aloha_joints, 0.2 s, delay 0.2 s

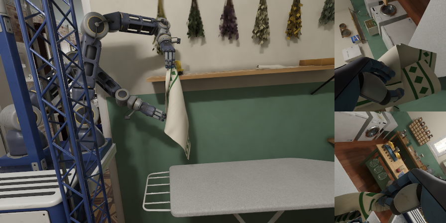R joints 60 10 0 84 -35 97 108, 315 -535 1473, 0 0 -100, -98 -21 1, 0, tips 13 27 103, 18 37 103, 4 35 104, -11 39 102. L joints -29 49 56 113 -1 -19 -111, 341 -460 1217, 45 -68 -57, 83 55 0, 29, tips 13 -21 104, 18 -62 105, 4 -65 105, -10 -64 102. Torso joints 763. Camera -562 -507 1470, 97 1 -24, -1 -100 -7
[-0.514, 0.855, 0.983, 1.968, -0.017, -0.332, -1.944, 0.37, 0.013, -0.021, 0.104, 0.018, -0.062, 0.105, 0.004, -0.065, 0.105, -0.010, -0.064, 0.102, 1.041, 0.179, 0.004, 1.474, -0.619, 1.692, 1.878, 0.00, 0.013, 0.027, 0.103, 0.018, 0.037, 0.103, 0.004, 0.035, 0.104, -0.011, 0.039, 0.102, 0.763]

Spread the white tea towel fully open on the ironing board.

[-0.569, 0.883, 0.934, 1.863, -0.005, -0.295, -1.952, 0.44, 0.013, -0.015, 0.104, 0.018, -0.064, 0.105, 0.004, -0.064, 0.105, -0.010, -0.064, 0.102, 1.041, 0.179, 0.004, 1.473, -0.619, 1.693, 1.878, 0.00, 0.018, 0.061, 0.084, 0.014, 0.017, 0.091, 0.005, 0.026, 0.098, -0.011, 0.039, 0.102, 0.763]
